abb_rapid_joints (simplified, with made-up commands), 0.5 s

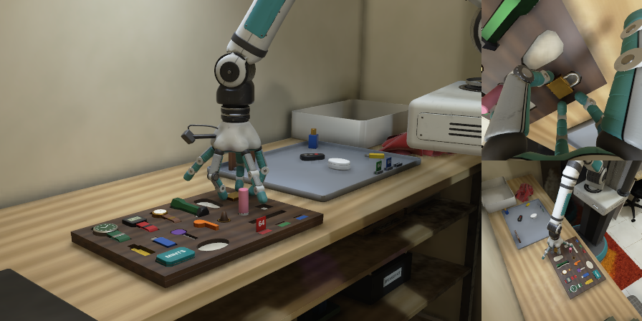R joints -16 40 109 0 31 119, 542 136 819, 0 0 -100, -22 -97 0, 51, tips 0 -34 146, 113 -37 129, 19 27 147, -19 27 147, -113 -37 129. Torso joints 680. Base. Camera -108 1140 1179, 52 -82 -24, -85 -53 -1
MoveAbsJ [-15.7,39.9,109.2,-0.2,30.6,118.8], v10, fine, tool0;
g_MoveTo 51.1;
Set_thumb [0.0,-34.5,146.2];
Set_index [112.5,-36.5,129.1];
Set_middle [18.6,27.5,147.1];
Set_ring [-18.9,27.0,146.5];
Set_little [-112.8,-37.0,129.1];
Set_torso [679.6];
Set_base [0.0,0.0,0.0];

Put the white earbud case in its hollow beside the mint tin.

MoveAbsJ [-11.5,35.8,112.4,0.4,31.8,113.4], v100, fine, tool0;
g_MoveTo 52.1;
Set_thumb [0.0,-33.8,146.7];
Set_index [112.3,-36.6,129.3];
Set_middle [20.0,28.0,146.1];
Set_ring [-19.9,28.1,146.6];
Set_little [-112.7,-37.0,129.2];
